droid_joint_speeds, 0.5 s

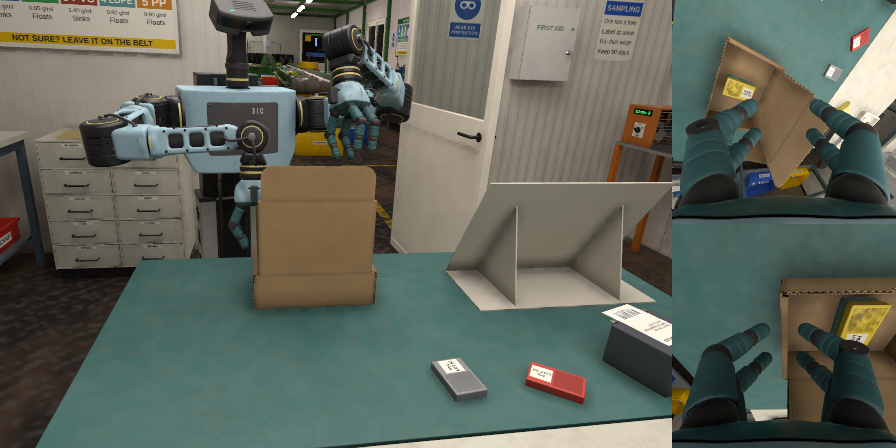R joints 85 28 -84 100 76 -94 -4, 488 -71 965, 16 -4 -99, 27 96 0, 29, tips 19 -22 131, 19 23 131, -19 22 131, -19 -22 131. L joints 102 31 -71 89 80 -100 -112, 558 120 1170, 40 -3 -91, 89 23 39, 53, tips 19 34 131, 19 -35 131, -19 -34 131, -19 34 131. Torso joints 691. Base. Camera 1413 -312 1347, -85 40 -34, 41 91 4

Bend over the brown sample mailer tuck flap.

[0.00, 0.00, 0.00, 0.00, 0.00, 0.00, 0.00, 0.74, 0.000, 0.000, 0.000, 0.000, 0.000, 0.000, 0.000, 0.000, 0.000, 0.000, 0.000, 0.000, 0.04, -0.30, -0.02, -0.38, -0.05, 0.18, -0.72, 0.52, 0.000, 0.000, 0.000, 0.000, 0.000, 0.000, 0.000, 0.000, 0.000, 0.000, 0.000, 0.000, 0.000, 0.000, 0.000, 0.000]
